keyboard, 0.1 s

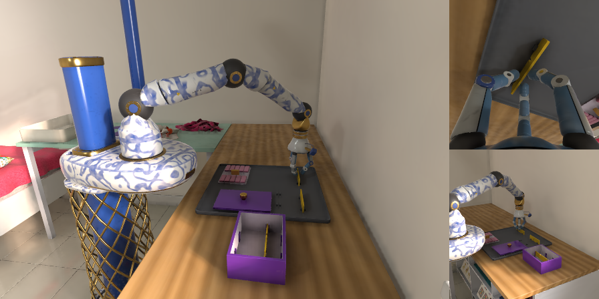R 289 468 1061, -1 100 1, -98 -1 18, 19, tips 0 -18 147, 15 8 147, -15 9 147. Base. Camera 509, -1 32 95, 100 4 0

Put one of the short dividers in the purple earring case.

> f1
